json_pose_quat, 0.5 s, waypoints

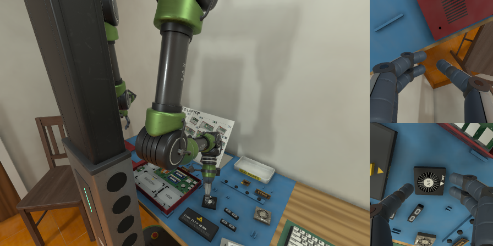R 212 -224 59, -1 0 -100, 82 57 0, 53, tips 0 -36 146, 12 35 147, -12 35 147. L 264 561 107, 0 0 -100, -87 50 0, 15, tips 0 16 146, 12 -16 147, -12 -16 146. Base. Camera -275 -534 652, 67 61 -41, 67 -74 0
{"right": {"position": [0.212, -0.224, 0.059], "rotation": [0.003, -0.466, -0.885, 0.000], "gripper": 0.053, "thumb": [0.000, -0.036, 0.146], "index": [0.012, 0.035, 0.147], "middle": [-0.012, 0.035, 0.147]}, "left": {"position": [0.264, 0.561, 0.107], "rotation": [0.001, -0.501, 0.866, 0.002], "gripper": 0.015, "thumb": [0.000, 0.016, 0.146], "index": [0.012, -0.016, 0.147], "middle": [-0.012, -0.016, 0.146]}, "base": [0.000, 0.000, 0.000]}

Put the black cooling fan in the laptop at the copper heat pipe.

{"right": {"position": [0.216, -0.237, 0.026], "rotation": [0.000, -0.523, -0.852, 0.000], "gripper": 0.054}, "left": {"rotation": [0.000, -0.500, 0.866, 0.002], "thumb": [0.000, 0.017, 0.145], "index": [0.012, -0.015, 0.147]}}
